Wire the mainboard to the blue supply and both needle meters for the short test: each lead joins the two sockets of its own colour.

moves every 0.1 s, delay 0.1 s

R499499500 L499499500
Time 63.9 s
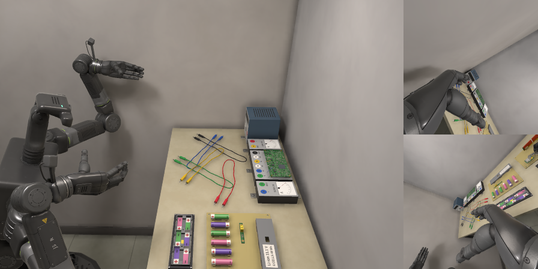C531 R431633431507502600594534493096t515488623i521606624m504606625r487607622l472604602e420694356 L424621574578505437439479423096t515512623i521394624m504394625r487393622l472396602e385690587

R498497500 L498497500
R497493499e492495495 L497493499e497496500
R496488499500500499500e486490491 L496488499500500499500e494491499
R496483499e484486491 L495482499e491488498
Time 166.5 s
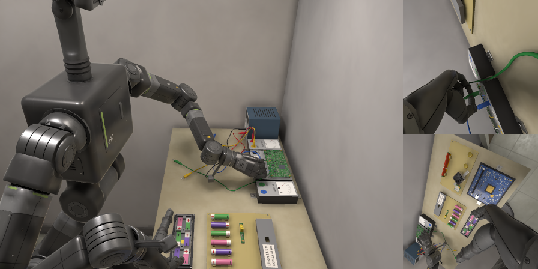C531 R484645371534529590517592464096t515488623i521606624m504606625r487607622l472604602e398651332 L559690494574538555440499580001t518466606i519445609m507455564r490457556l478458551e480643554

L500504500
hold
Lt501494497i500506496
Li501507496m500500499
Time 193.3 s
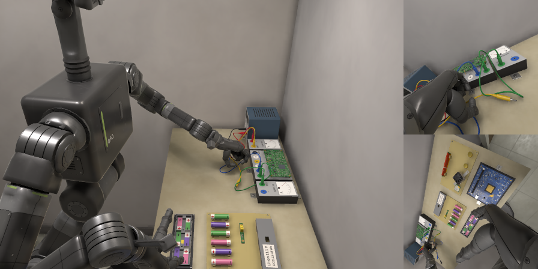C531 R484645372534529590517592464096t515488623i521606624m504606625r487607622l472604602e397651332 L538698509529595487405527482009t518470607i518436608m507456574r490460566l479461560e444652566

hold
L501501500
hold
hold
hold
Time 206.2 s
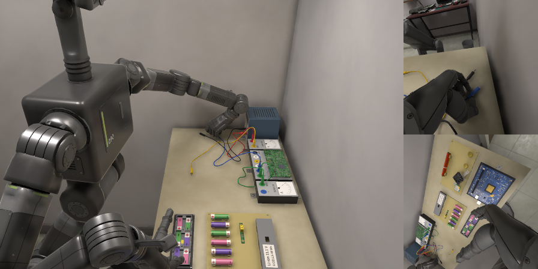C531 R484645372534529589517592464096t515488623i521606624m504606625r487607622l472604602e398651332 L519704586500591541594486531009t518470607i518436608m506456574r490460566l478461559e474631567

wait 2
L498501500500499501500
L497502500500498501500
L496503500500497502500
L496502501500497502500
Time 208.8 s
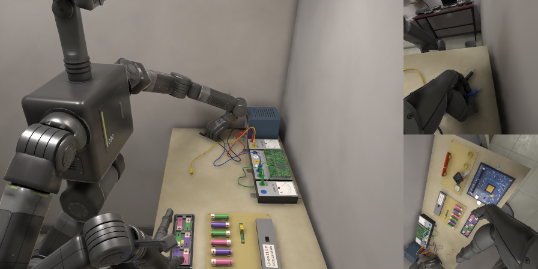C531 R484645372534529589517592464096t515488623i521606624m504606625r487607622l472604602e398651332 L516709587495591541593489536003t518466607i518440608m506456574r490460566l478461559e475633565

Lt500504500i501505500
Lt500500499i500502499
Lt500494497i500505497m500500497r500499498l501500499
Lt501490495i501508495r500500497l501500497
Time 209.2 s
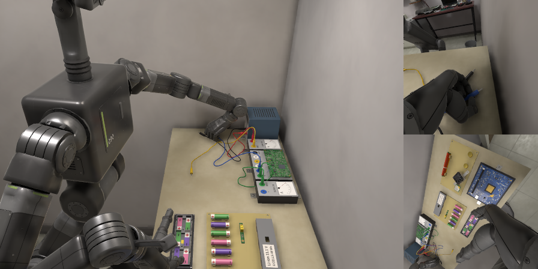C531 R484645372534529590517592464096t515488623i521606624m504606625r487607622l472604602e398651332 L515709587495591541593489536002t518468607i519444608m506456574r490460566l478461559e474633565

Lt501490495m500500497r500500497
Li502509495m500500497r500500497l501500497
Lt501494498i501506497m500500497r500500497
Lt501496499i501504498m500500497r500500497l500500498
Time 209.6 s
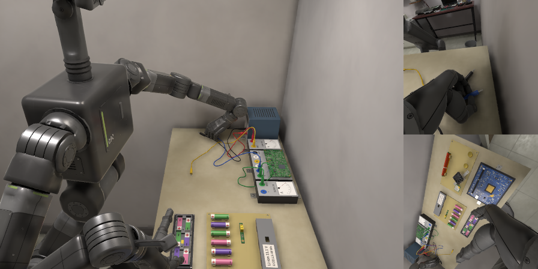C531 R484645372534529589517592464096t515488623i521606624m504606625r487607622l472604602e398651332 L516709587495591541593489536000t517465606i519444608m506456571r490460562l479460556e475633565

Lm500500497r500500497l500500498
Li501505498m500500497l500500498
Lt500496498m500500497r500499498l500499498
hold
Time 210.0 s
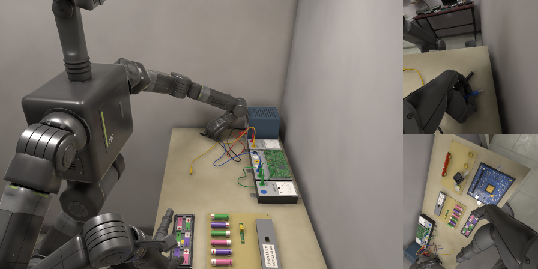C531 R484645372534529589517592464096t515488623i521606624m504606625r487607622l472604602e398651332 L516709587495591541593489536000t518465606i519444608m506456567r490460559l479460553e475633565

Lm500499498r500499499l500499499
hold
L500499500r500499499l500499499
L501495500
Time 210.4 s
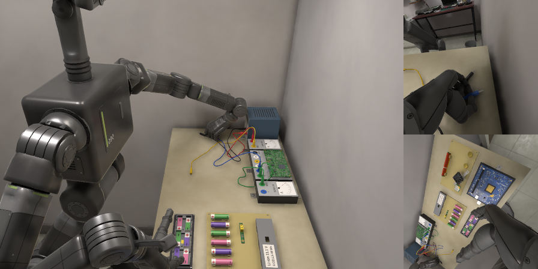C531 R484645372534529589517592464096t515488623i521606624m504606625r487607622l472604602e398651332 L516709587495591541593489536000t517465606i519445608m506455564r490459558l478459552e475633565

L501489498500499500500
L503480491498497499500
L504472482495495497500
L506467470491491493500
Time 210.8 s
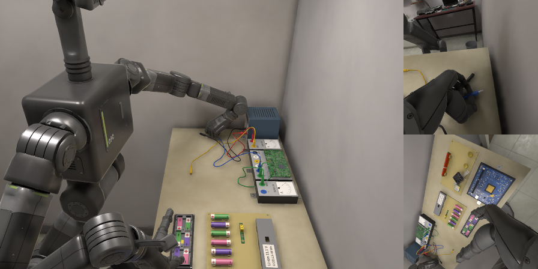C531 R484645372534529589517592464096t515488623i521606624m504606625r487607622l472604602e398651332 L516706587495591540593489536000t517465606i519445608m506455564r490458557l478458551e474632567

L507466460488486490500t501495498i501505497r499499499
L507471451487483487500t501494497i501506496m500500499
L508476444486482484500t501493497i501507496
L508484440487483482500t501492496i501508495
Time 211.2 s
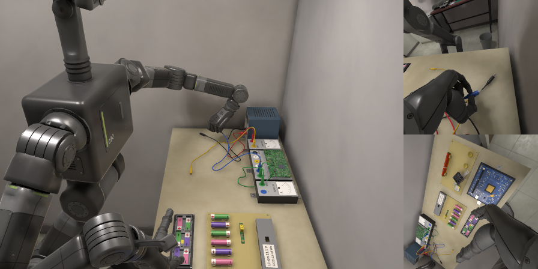C531 R484645372534529590517592464096t515488623i521606624m504606625r487607622l472604602e398651332 L519693571501596526583484553000t517465606i519445608m506455564r490458556l478458551e468626572

L509489438488483481500t501491496i502509495
L510494436489482481500t501490495i502510494
L512496436489482481500e486490508
L515497437489483481500
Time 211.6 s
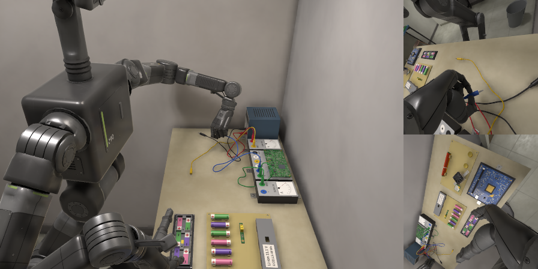C531 R484645372534529590517592464096t515488623i521606624m504606625r487607622l472604602e398651332 L522688547521597514564476573000t517465606i519445608m506455563r490458556l478458551e460622577

L518497437489484481500
L521497437489484481500
L524498436489484481500
L527498437489483481500
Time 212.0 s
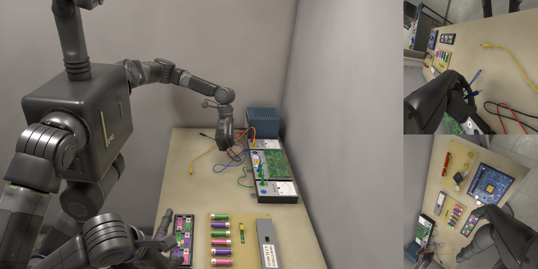C531 R484645372534529590517592464096t515488623i521606624m504606625r487607622l472604602e397651332 L529687523542591508539474588000t517465606i519445608m506455563r490458556l478458551e458623578

L529498437488483480500
L531498439489483480500
L532499439489483479500
L533500440490482478500
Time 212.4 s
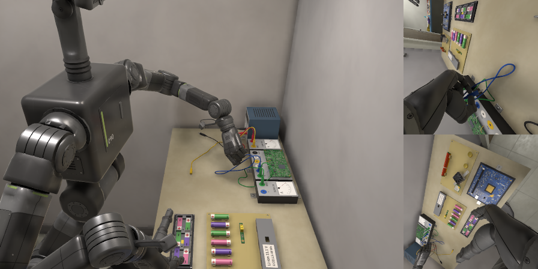C531 R484645372534529589517592464096t515488623i521606624m504606625r487607622l472604602e397651332 L541686499561579508512481597000t517465606i519445608m506455563r490458556l478458551e461636571

L533501443492482477500
L530504452495481477500
L527506460496481478500
L520508472498482480500
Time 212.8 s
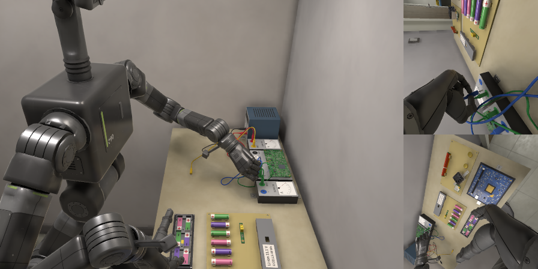C531 R484645372534529589517592464096t515488623i521606624m504606625r487607622l472604602e397651332 L552685480577562515488491599000t517465606i519445608m506455563r490458556l478458551e462660550

L514508483500486484500
L507507493501491490500
L504505499501496495500
L502502501501498498500t501493497i501507496r500499499
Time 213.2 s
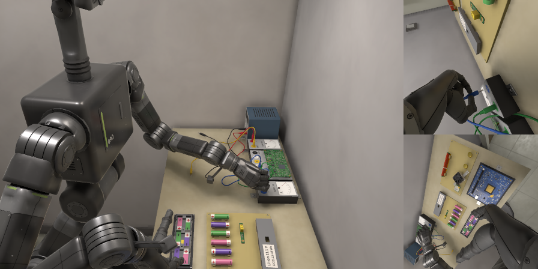C531 R484645371534529590517592464096t515488623i521606624m504606625r487607622l472604602e397651332 L560687471584544531466499594000t517465606i519445608m506455563r490458556l478458551e454674529

Lt501495498i501505497
hold
Lr500500501
hold
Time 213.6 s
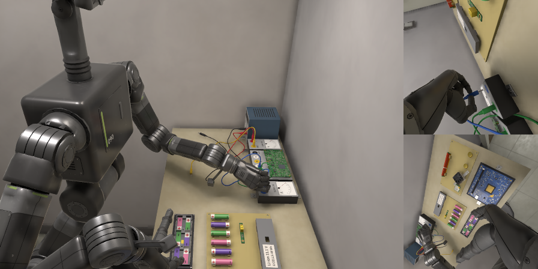C531 R484645371534529590517592464096t515488623i521606624m504606625r487607622l472604602e397651332 L560688471585541534463499593000t517465606i519445608m506455563r490457556l478458551e453675527

hold
hold
L501501502
hold
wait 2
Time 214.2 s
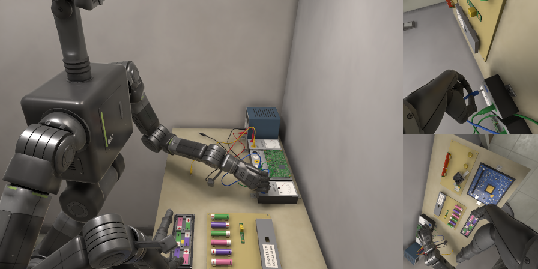C531 R484645371534529590517592464096t515488623i521606624m504606625r487607622l472604602e397651332 L560688471585541534463499593000t517465606i519445608m506455563r490457557l478458551e453675527

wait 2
L499502500502500496500
L497504499504500493500
L497505499504500494500
L499504500
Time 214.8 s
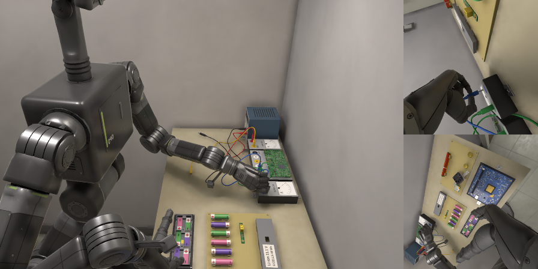C531 R484645371534529590517592464096t515488623i521606624m504606625r487607622l472604602e397651332 L560689471586538535463499593000t517465606i519445608m506455563r490457557l478458551e451676526

L501505501
L501505501
L500504500
L499504500
